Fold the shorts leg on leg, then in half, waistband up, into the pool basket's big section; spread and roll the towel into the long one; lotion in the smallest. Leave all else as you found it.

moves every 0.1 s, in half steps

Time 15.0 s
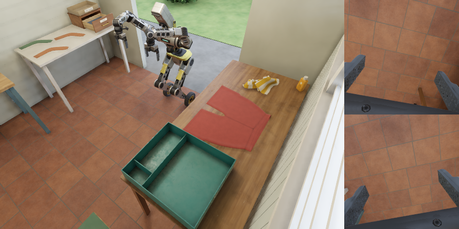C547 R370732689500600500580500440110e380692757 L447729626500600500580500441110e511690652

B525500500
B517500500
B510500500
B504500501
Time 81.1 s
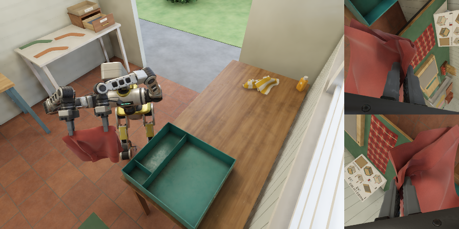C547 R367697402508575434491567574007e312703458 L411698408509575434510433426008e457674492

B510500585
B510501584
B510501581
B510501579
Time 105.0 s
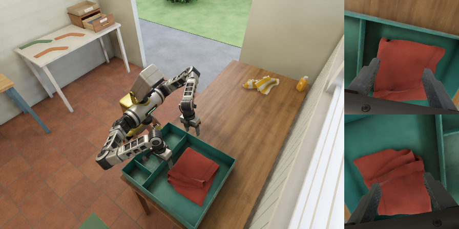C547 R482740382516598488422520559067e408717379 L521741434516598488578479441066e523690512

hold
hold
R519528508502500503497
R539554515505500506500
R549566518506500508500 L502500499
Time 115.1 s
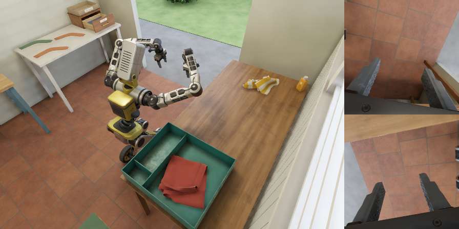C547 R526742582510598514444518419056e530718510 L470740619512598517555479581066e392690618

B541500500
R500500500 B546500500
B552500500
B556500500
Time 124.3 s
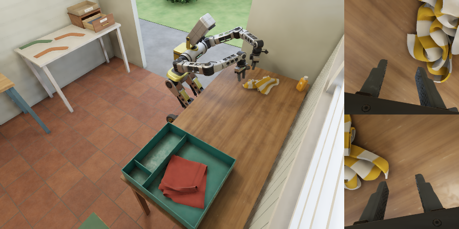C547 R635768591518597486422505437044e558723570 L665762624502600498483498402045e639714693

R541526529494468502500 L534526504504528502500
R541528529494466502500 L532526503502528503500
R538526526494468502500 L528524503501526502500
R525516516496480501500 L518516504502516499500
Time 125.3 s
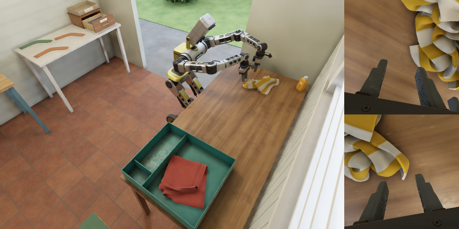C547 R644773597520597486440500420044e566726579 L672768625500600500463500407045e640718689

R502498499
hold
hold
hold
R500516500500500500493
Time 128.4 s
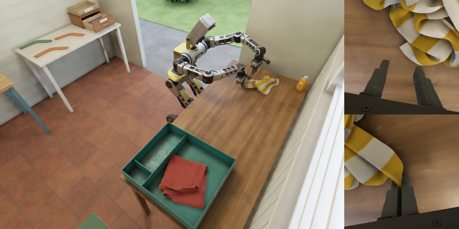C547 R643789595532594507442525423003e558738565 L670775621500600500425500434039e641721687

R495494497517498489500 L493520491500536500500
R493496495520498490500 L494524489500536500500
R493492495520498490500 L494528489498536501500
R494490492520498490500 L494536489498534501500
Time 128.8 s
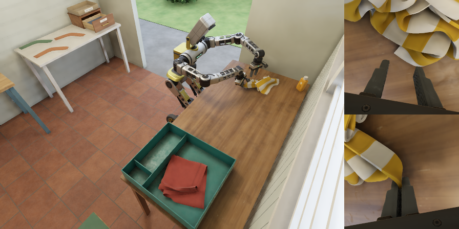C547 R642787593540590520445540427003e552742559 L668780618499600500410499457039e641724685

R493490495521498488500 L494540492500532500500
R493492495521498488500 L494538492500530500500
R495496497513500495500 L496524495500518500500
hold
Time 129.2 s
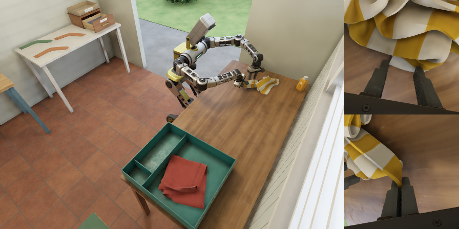C547 R640786592545584531449553432003e546746555 L667787617499600500403499475039e642728684

hold
hold
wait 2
L496504498
L490510497
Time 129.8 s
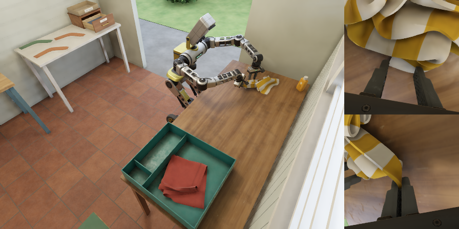C547 R640786592545584532449553433003e547746555 L667788617499600500403499476039e642728684

L488514497500500497500
L489512499
hold
L497502500
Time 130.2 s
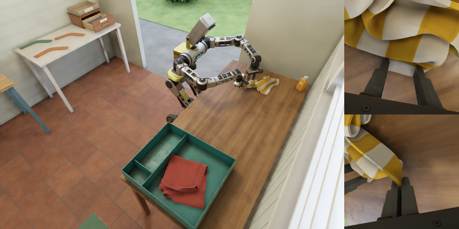C547 R640786592545584532449553433003e547746555 L665790616501600500403501476039e642728685

L500502500
hold
hold
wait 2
L500504500
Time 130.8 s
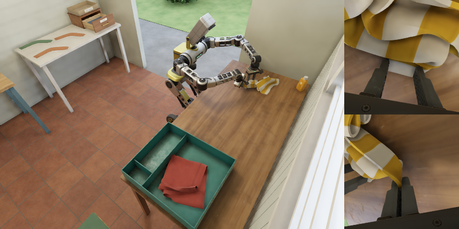C547 R640786592545584532449553433003e547746555 L665791616501600500403501476039e642729685

L500508500
L500508500
L500508500
L500508500500500500497
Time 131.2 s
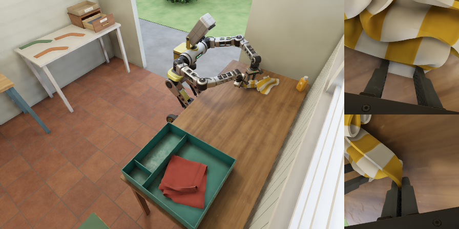C547 R640786592545584532449553433003e547746555 L665792616500600500403500476039e642729684

L500508500500500500496
L500508500500500500509
hold
hold
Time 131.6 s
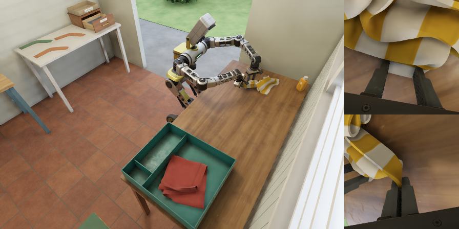C547 R640786592545584532449553433003e547746555 L665792616500600499403500476038e642729685

L500508503503500500490
L501508502503500500490
L501508502
hold
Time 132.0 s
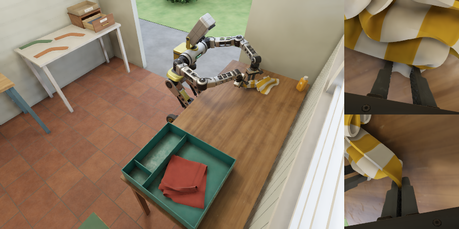C547 R640786592545584532449553433003e547746555 L665792616500600500403500476029e642729684

L501508502502500499494
hold
hold
L501506502
L501506502500500500490
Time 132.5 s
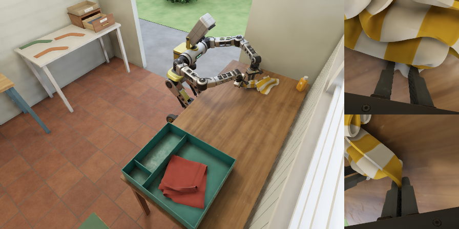C547 R640786592545584532449553433003e547746555 L665792616500600500403500476013e642729684

L501508502500500500490
hold
L501506502502500499500
L501508502502500499493
L501508502502500499493
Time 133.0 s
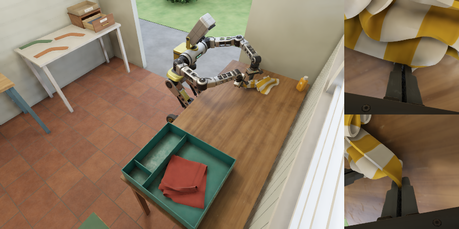C547 R640786592545584532449553433003e547746555 L665792616500600499403500476003e642729685

L501508502502500499495
hold
hold
hold
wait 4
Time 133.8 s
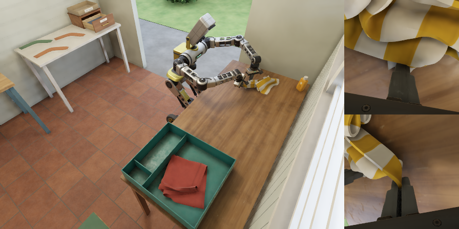C547 R640786592545584532449553433003e547746555 L665792616500600499403500476000e642729685

L499490506501500502510
L499476511503500500530
L500466513
L499460511500500500525
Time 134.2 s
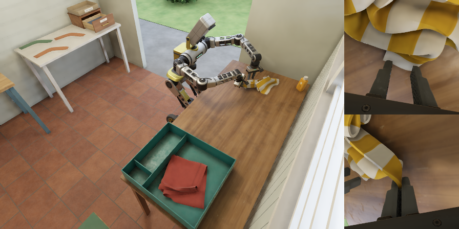C547 R640786592545584532449553433003e547746555 L665786618500600501403500476045e642727686

L497460512
L497462512
L499476508
hold
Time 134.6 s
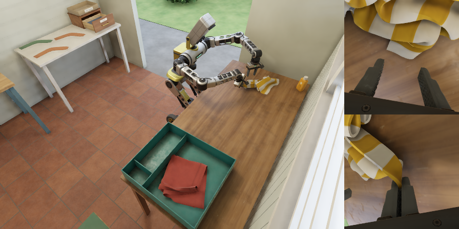C547 R640786592545584532449553433003e547746555 L664780620500600500403500476055e642724689

hold
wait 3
L500502497
hold
hold
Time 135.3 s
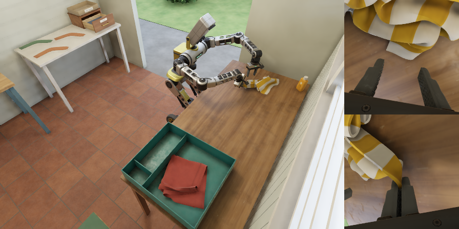C547 R640786592545584532449553433003e547746555 L664780620500600500403500476055e642724688

hold
R479486499502498499500
R455474497503498500500
R445468495502498503500
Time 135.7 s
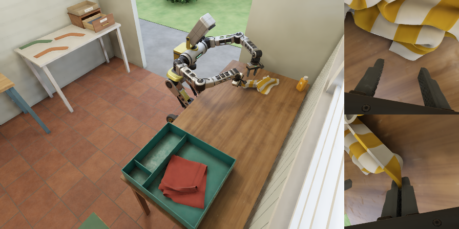C547 R636783592545583532449554433003e543745552 L664780620500600500403500476055e642724688

R446472499
R447482501502500503500 L500500500
R447492501501504502500
R447500501501506502500
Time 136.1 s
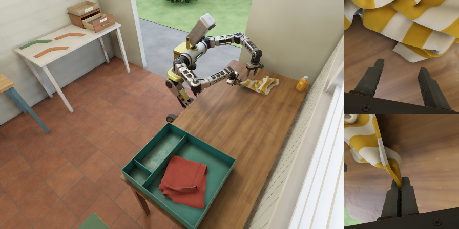C547 R623779592544584532447553434003e534743547 L664780620500600500403500476055e642724688

R447502501501506504500
R449502499501506504500
R449500499500506503500
R447500501501506502500
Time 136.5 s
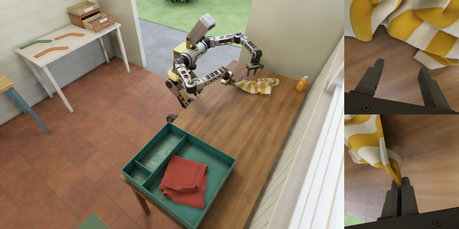C547 R611779592543585530443552436003e525742544 L664780620500600500403500476055e642724688

R448500502502506503500
R448500502501506504500
R447500501500506503500
R447500501500506503500
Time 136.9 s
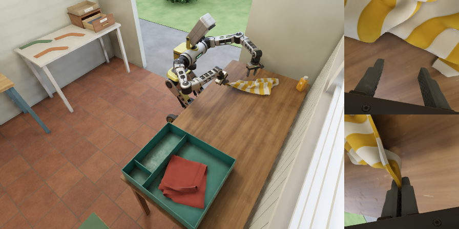C547 R600779592543585529440551439003e515742541 L664780620500600500403500476055e642724688

R452500500501506504500
R470500501501504502500
hold
hold
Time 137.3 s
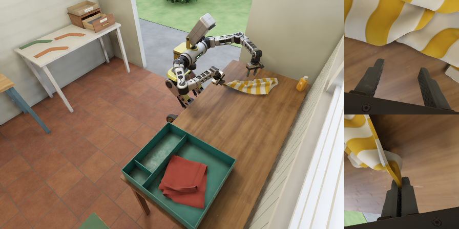C547 R595779592543586528438551441003e509742540 L664780620500600500403500476055e642724688

hold
hold
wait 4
L468502495500498500500
L435504492500494500500
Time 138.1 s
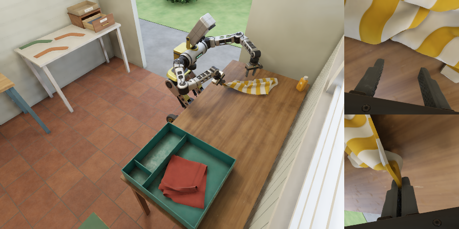C547 R595779592543586528438551440003e510742540 L659780619500600500403500475055e642724689

L423504489500494500500
L423504489500494500497
L422504488500494500497
L427506488500494500500
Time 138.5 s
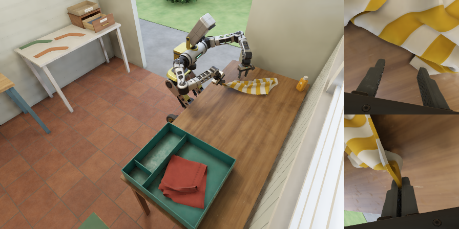C547 R595779592543586528438551440003e510742540 L643781617501600500405501470052e641722689

L447520491
L469532496
L486532501
L494524499e500504497
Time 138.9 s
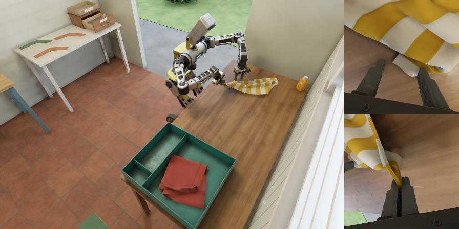C547 R595779592543586528438551440003e510742540 L637786616500600500405501469052e641723687

L500522500
L500520500
L500512500
hold
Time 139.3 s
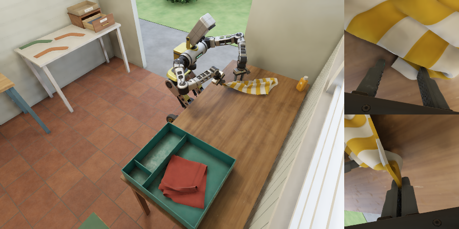C547 R595779592543586528438551440003e510742540 L637790616500600500405500469052e642724687

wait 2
L500502500
L500504500
L500506500
L500508500
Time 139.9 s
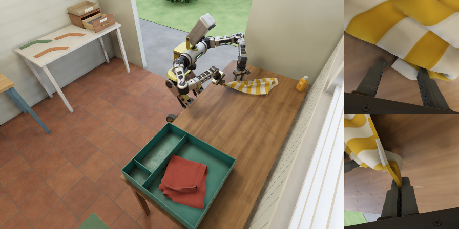C547 R595779592543586528438551440003e510742540 L637791616500600500405500469052e642725687

L500508500
L500508500
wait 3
L501506502
hold
hold
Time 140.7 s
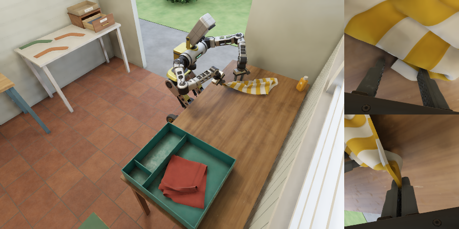C547 R595779592543586528438551440003e510742540 L637792616500600500405500469052e642725687

L501508502500500503500
L501508502498500507500
L501508502497500510500
L501508502497498512500
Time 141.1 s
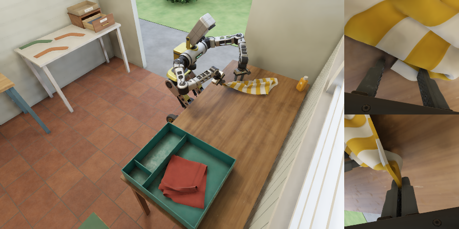C547 R595779592543586528438551440003e510742540 L637792616494600498405493469052e642726688

L501506502497498510492
hold
L500506500
hold
L500506500500500500490
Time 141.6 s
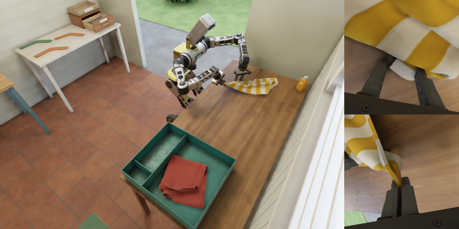C547 R595779592543586528438551440003e510742540 L637792616491600497405490469044e643728689

hold
L501506502
hold
L501508502502500499490
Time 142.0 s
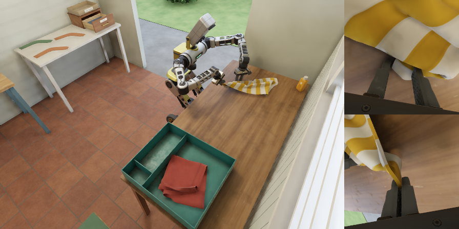C547 R595779592543586528438551440003e510742540 L637792616490599496405490469024e643728689

L501508502502500499490
L501508502
hold
L501506502502500499492
hold
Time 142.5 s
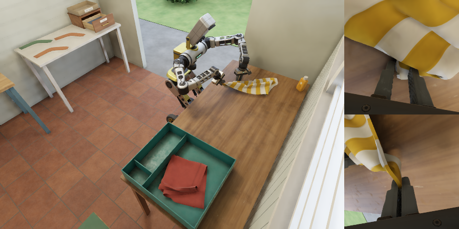C547 R595779592543586528438551440003e510742540 L637792616491600497405490469017e643728689

L501508502
hold
L501508502500500500491
L501506502500500500491
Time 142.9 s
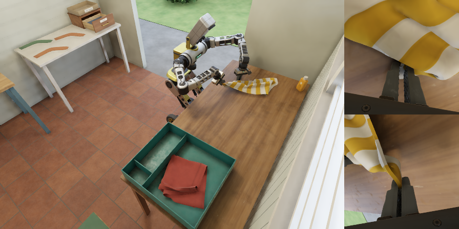C547 R595779592543586528438551440003e510742540 L636792616491599496405490469009e643728689

L502510503502500499495
L502510503502500499495
L501508504
hold
hold
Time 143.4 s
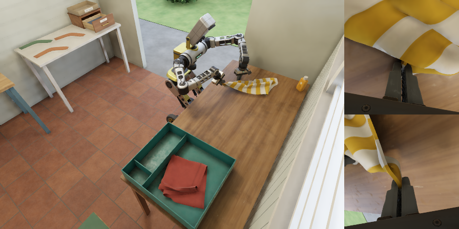C547 R595779592543586528438551440003e510742540 L636792616491599496405490470004e643728689

L502508503503500500490
hold
hold
R500492487500498497500 L503486508501492504500
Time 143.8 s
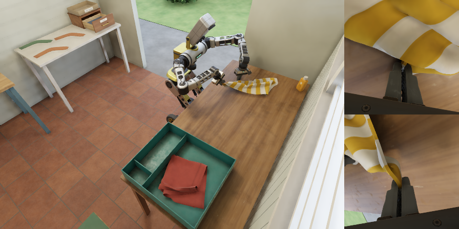C547 R595779592543586528438551440003e510742540 L636791616490599497405489469003e643728689

R500486474501496494500 L503464510497484510500
R499482470501494494500 L503448510495482514500
R501482472501494494500 L502446509495482514500
R503476475504498492500 L501452507490478513500
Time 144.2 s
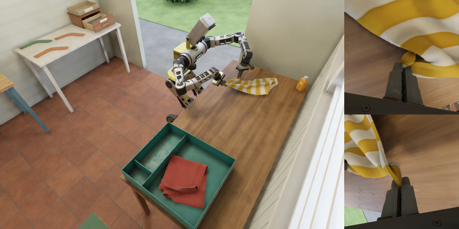C547 R595775587545584530442553438003e505742540 L637782618483598492411481459003e643725694

R504468476507500492500 L499458506483476514500
R505464481505500493500 L499458506480474513500
R505464481505502493500 L501458507481474515500
R504464479507502492500 L499458506481476515500
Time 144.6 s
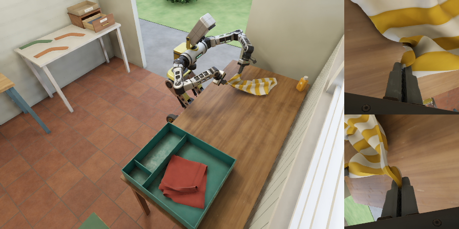C547 R596768582550580533445559440003e502741540 L637773619476594476422467447003e643725704

R506462478507502492500e488486501 L499458506480476513500
R507464479505502493500e493488501 L501458507480474513500
R507464479505502493500e493492501 L502458509480474513500
R506464478505502493500 L501458507480474513500e491500547
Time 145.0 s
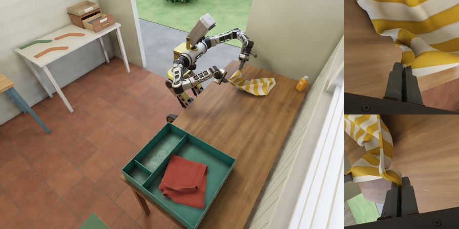C547 R597760577554576536448564444003e501739540 L637763621474585455439449440003e642726715

R504462476507502492500 L503456508480476513500
R503464478507502492500 L505456509481476515500
R504466476505504493500 L505458509483474514500
R504464476503504495500 L505458509481474512500
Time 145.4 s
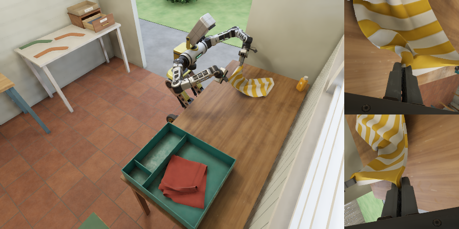C547 R599752573559571539451570447003e499738540 L637753622475575438456434438004e640727724

R503464475503504495500 L506460511483476511500
R500478480 L507476509491486507500
hold
R497498490500504500500
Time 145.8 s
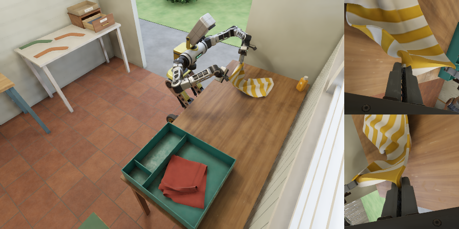C547 R599748572560569541453572449003e500737540 L637749622477569431465428440004e639728729

L506502508
hold
hold
hold
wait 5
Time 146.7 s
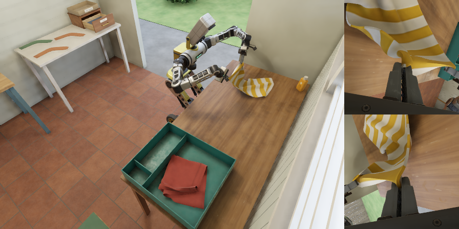C547 R599748572560568541453572449003e500737540 L637748622477568431465428440004e638728730

R500488490506508498500 L507490502498494504500
R504476489512514496500 L509476498493490511500
R505470491515516493500 L508470497490488513500
R507468492518516494500 L506468495490486513500
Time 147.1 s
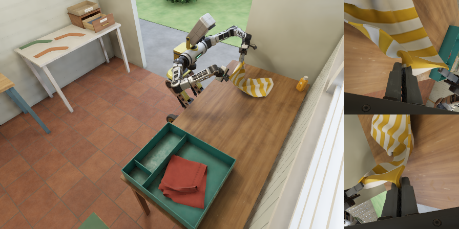C547 R600745571564564542452576456003e499737540 L637745621477564427472424442004e638728730

R505462493522518496500 L506462495491484517500
R505454493526520500500 L508456497493482523500
R505450493528522501500 L506452498494480528500
R505450493530522499500 L508452497491480527500
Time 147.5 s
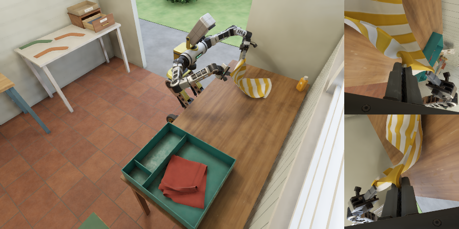C547 R602735571571555544449583479003e498736540 L638735620478555419494417445003e638727732

R504452492529522498500 L508452497491480527500
R505452493528522501500 L509452498494480528500
R505450493528522501500 L509452498494480528500
R505450493530522499500 L508452497491480527500e493488508
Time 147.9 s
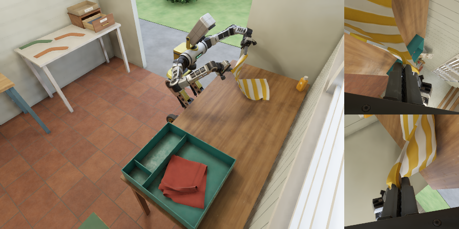C547 R603725570578546543448585504003e497734540 L639725619479546413519415451003e637726732

R504450492530522499500 L508452497491478527500e492482506
R504450492530522499500 L509452498493478526500
R507452492528522501500 L510452497493480526500
R505452491528522501500 L510452497492480529500
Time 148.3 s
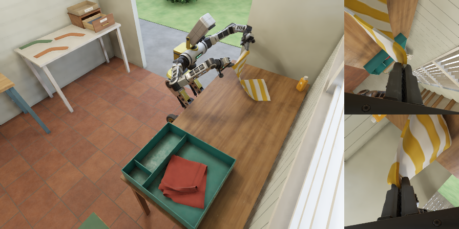C547 R604714569584537540450581530003e497732541 L640714618484536408542418461003e636723733

R505452491529522498500 L510454497492478529500
R503450490529522498500 L510452497493478526500
R504452492530522499500 L509452498493478526500
R505450491530522499500 L510452500491480527500
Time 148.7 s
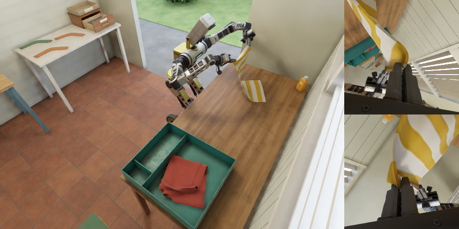C547 R605704568590528534457573553003e497729541 L642704617492528404563427473003e634720734

R505442491530520497500 L510444497489482529500
R507434489532518495500 L512436496487484528500
R507432489531516494500 L511432494485484527500
R508432491532516493500 L512430496484484528500
